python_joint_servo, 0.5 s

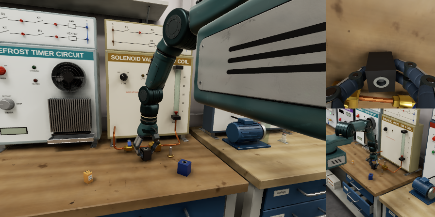R joints 6 -31 90 61 -3 22 -73, 570 157 32, 13 4 -99, -20 98 1, 28, tips 0 -21 121, 10 21 123, -10 21 123. Torso joints 823. Camera -13 267 313, 94 -28 -18, -28 -96 3
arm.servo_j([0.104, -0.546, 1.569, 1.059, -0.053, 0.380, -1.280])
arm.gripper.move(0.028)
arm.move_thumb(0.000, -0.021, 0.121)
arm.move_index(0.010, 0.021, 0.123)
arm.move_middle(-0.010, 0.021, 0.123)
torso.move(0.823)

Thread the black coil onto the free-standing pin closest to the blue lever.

arm.servo_j([0.215, -0.672, 1.367, 1.317, -0.039, 0.316, -1.329])
arm.gripper.move(0.056)
arm.move_thumb(0.000, -0.038, 0.122)
arm.move_index(0.010, 0.037, 0.123)
arm.move_middle(-0.010, 0.037, 0.123)
